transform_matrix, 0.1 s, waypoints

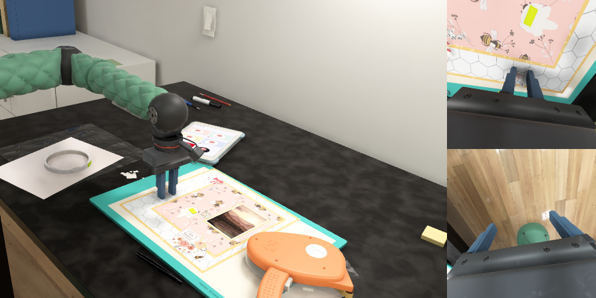R 805 7 174, 0 0 -100, 0 -100 0, 110. L 384 732 21, 0 0 -100, -4 -100 0, 22. Camera 1115 134 603, -61 66 -44, 71 70 8
right matrix: 1.000 -0.001 -0.001 0.805 -0.001 -1.000 -0.002 0.007 -0.001 0.002 -1.000 0.174; gripper: 0.110
left matrix: 0.999 -0.040 0.003 0.384 -0.040 -0.999 -0.001 0.732 0.003 0.001 -1.000 0.021; gripper: 0.022

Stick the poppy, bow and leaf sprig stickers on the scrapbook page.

right matrix: 1.000 -0.001 0.000 0.805 -0.001 -1.000 -0.001 0.007 0.000 0.001 -1.000 0.174
left matrix: 1.000 -0.030 0.001 0.384 -0.030 -1.000 0.001 0.733 0.001 -0.001 -1.000 0.021; gripper: 0.017
